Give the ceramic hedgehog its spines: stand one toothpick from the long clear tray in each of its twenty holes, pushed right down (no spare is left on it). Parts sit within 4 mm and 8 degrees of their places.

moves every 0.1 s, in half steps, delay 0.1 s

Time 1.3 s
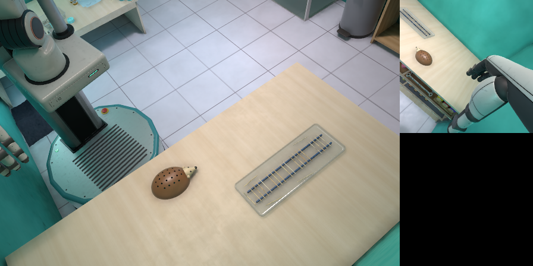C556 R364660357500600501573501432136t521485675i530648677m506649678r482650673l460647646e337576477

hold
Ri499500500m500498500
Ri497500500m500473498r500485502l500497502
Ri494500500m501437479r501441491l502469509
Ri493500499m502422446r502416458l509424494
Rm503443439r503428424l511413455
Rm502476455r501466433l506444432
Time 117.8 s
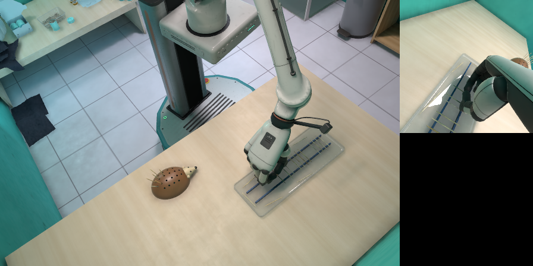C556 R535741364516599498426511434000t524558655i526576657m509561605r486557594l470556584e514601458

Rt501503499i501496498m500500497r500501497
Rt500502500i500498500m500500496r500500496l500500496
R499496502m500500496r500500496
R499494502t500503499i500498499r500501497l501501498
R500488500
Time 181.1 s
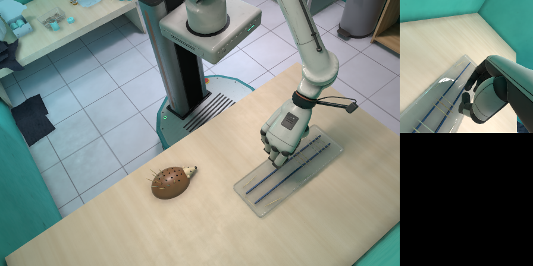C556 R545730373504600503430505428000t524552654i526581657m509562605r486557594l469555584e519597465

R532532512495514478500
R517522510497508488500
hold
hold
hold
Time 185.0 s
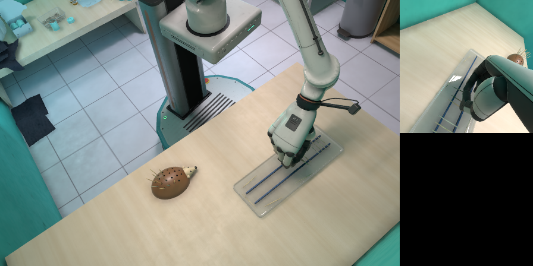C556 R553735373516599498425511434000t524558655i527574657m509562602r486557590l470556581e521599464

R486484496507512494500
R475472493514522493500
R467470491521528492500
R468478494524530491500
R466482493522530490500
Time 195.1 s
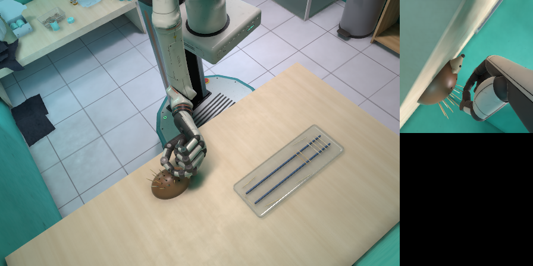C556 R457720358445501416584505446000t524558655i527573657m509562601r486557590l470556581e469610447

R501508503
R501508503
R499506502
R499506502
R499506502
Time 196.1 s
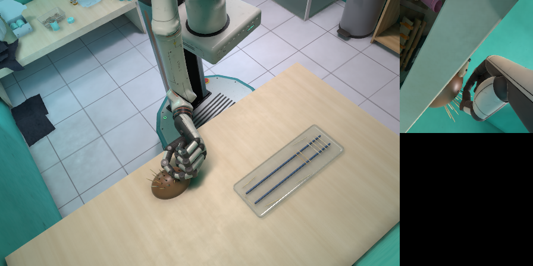C556 R456724359445501416584505446000t524558655i527573657m509562601r486558589l470556581e468614444

hold
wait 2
Ri500497498l501500500
Rt500502499i500499499m500500503r500499502l501500502
Rt500499500i500502500r500500503l500500502
Rt500493500i499507500m500500503l500500503
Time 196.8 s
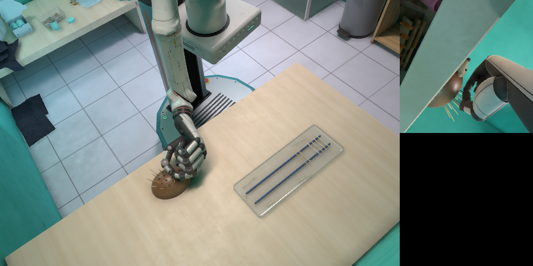C556 R457724359445501416584505446000t524558655i527574657m509562601r486558590l470556581e468613444

Rt500491500i499507500m500500503r500500503
Rt500495500l500499502
hold
Rt500502500
Rl501500500
R502496501
R502490501
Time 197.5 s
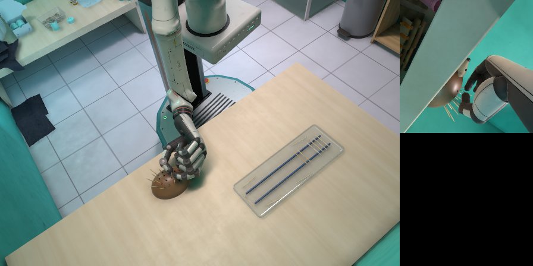C556 R457724359445501416584505446000t524552655i526581657m509562605r486557594l469555585e468613444

R502480501
R504468502
R506460501
R506460501
R510464502502490501500
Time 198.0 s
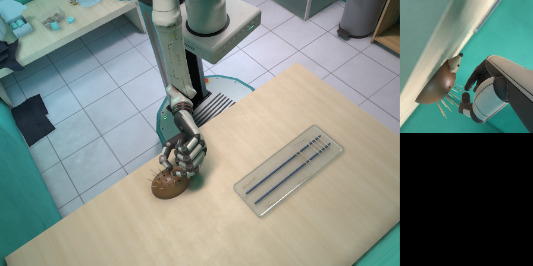C556 R457717358446501416584505446000t524553655i526581657m509562605r486557594l470555584e470608448

R517472506502476501500
R520482509501468503500
R520490509501462503500
R520496509501460503500
R518498508503462503500
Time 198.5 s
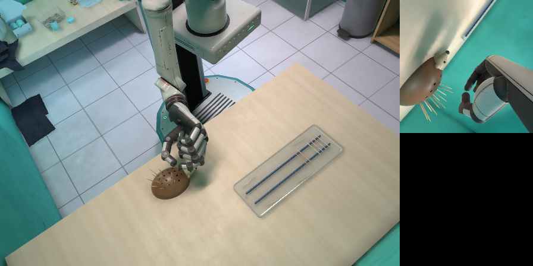C556 R463711359465502406594507465000t524553655i526581657m509562605r486557594l470555584e465602455

R519500507503462503500
R521500507502462505500
R521502507504462506500
R520502505504462506500
R520502505503462508500
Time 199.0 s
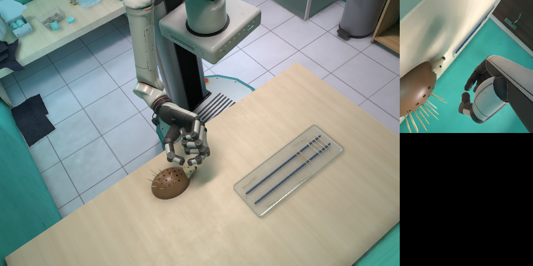C556 R470711361499504400599512500000t524553655i526581657m509562605r486557594l470555584e457603458

R522502506503462508500
R522502504503462508500
R522502504502462510500
R522502504501462512500
R523502502502462510500
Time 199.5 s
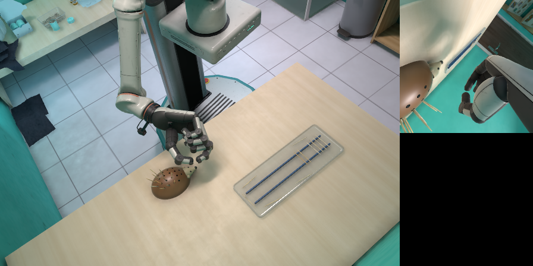C556 R478712362533507406592519534000t524553655i526581657m509562605r486557594l470555584e454606457

R523502502501464512500
R525502503501464512500
R526502501500464513500
R526502501500464513500
R528502502500464513500
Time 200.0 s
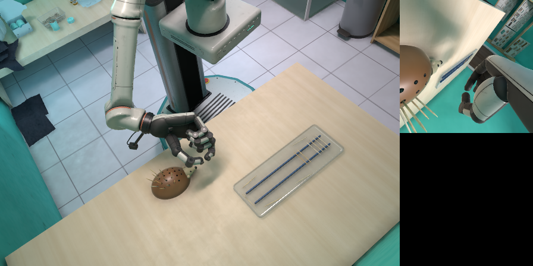C556 R485713364562514422573528563000t524553655i526581657m509562605r486557594l470555584e455610452

R528502502500466515500
R527502499499466517500
R529502500497466516500
R529502500497466516500
R530502501497466516500
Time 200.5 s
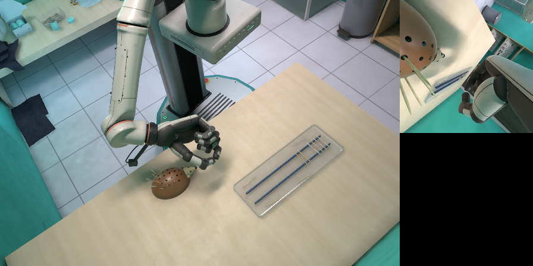C556 R493715365581524446544537582000t524553655i526581657m509562605r486557594l470555584e460615446

R530502501497466516500
R530502501494468517500
R530502501494468517500
R530502501494468517500
R532502502492468518500
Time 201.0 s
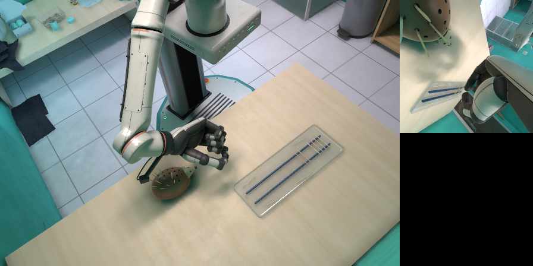C556 R502716367589536472510545589000t524553655i526581657m509562605r486557594l470555584e467618441

R532502502492468518500
R531502503490468517500
R531502503490470517500
R534502502489470519500
R534502502489470519500
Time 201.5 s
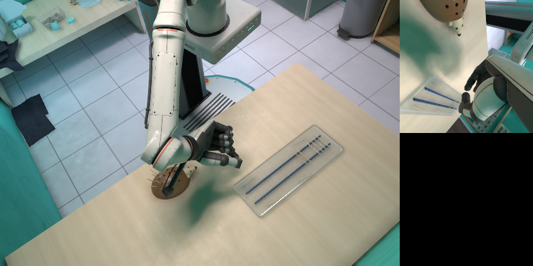C556 R510718368587549496475551582000t524553655i526581657m509562605r486557594l470555584e478619438

R533502504487470518500
R533502504487470518500
R526500505490478513500
R512498503496490505500
hold
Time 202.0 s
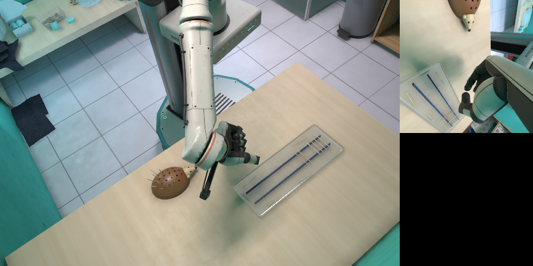C556 R518720369577563512447553566000t524553655i526581657m509562605r486557594l470555584e488618439

R499498502
hold
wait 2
R500498504
hold
hold
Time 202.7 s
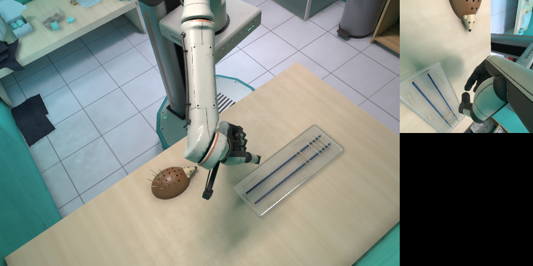C556 R518720370577563512446553566000t524553655i526581657m509562605r486557594l470555584e488618439

R501498503499498502500
R514500504492488507500
R528502506487476514500
R536502508485470517500
R535502505484470517500
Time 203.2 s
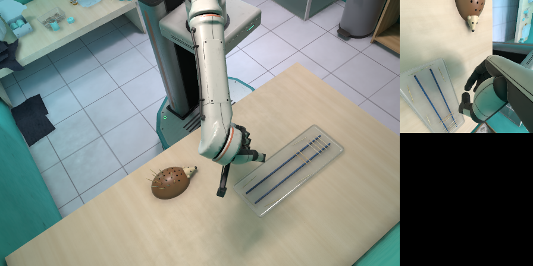C556 R521721370571569517435552555000t524553655i526581657m509562605r486557594l470555584e492616440

R534504507482470516500
R533504509482470516500
R535502510482472516500
R536502508482472516500
R533504509481470513500
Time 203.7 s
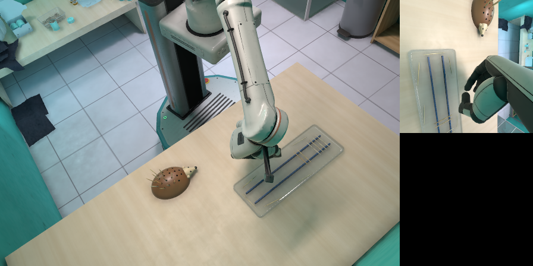C556 R530724372554581523416548525000t524553655i526581657m509562605r486557594l470555584e502611445

R533506509481470513500
R534504511481472513500
R535506510479472512500
R534508511479472512500
R533506511480472511500
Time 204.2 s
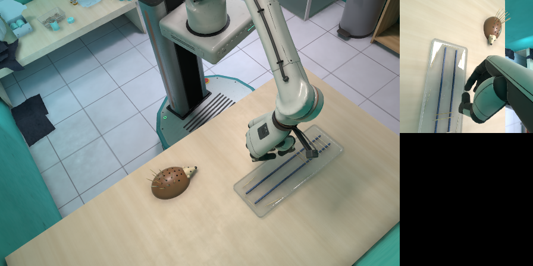C556 R538726374537591520408539492000t524553655i526581657m509562605r486557594l470555584e511605453

R533508511478470510500
R533508511478470510500
R534510513479472508500
R532510512479472508500
R532514512479470508500
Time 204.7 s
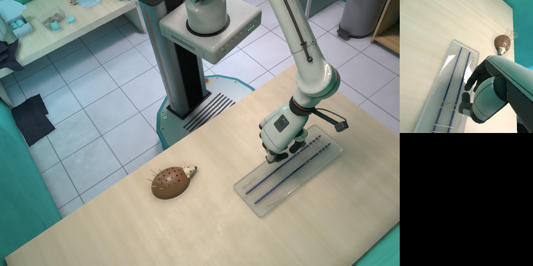C556 R547730376524596511413527460000t524553655i526581657m509562605r486557594l470555584e516600461

R531516510479470508500
R528522511479472508500
R525526512482476505500
R516516508490486502500
R504504502496496500500
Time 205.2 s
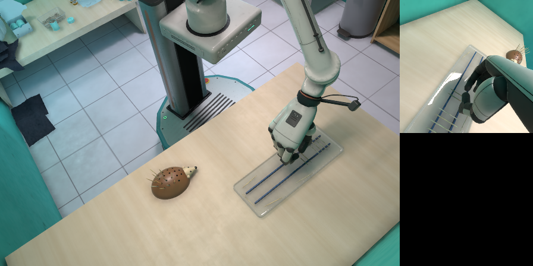C556 R554736378517599499425512435000t524553655i526581657m509562605r486557594l470555584e521598466

R497498501
hold
R497500501
R497504501
R497508501
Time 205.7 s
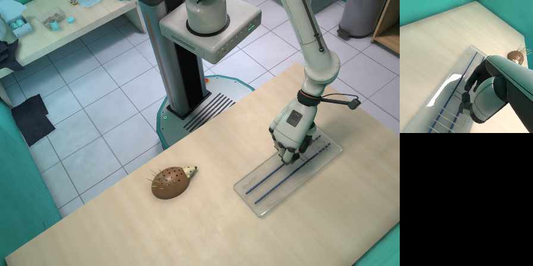C556 R555736378517599498426511434000t524553655i526581657m509562605r486557594l470555584e522598466

R497510501
R497510503
R497508503
R497508503
R497508501
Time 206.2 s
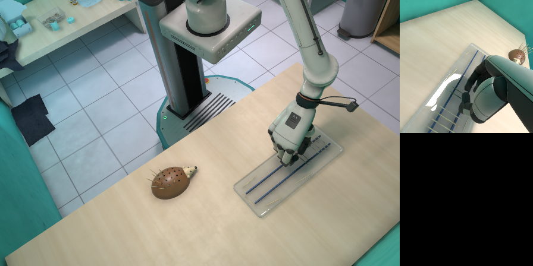C556 R554739378517599498425511434000t524553655i526581657m509562605r486557594l470555584e522599465

R499506502
R499502502
R499502502
R497502501
R499498502
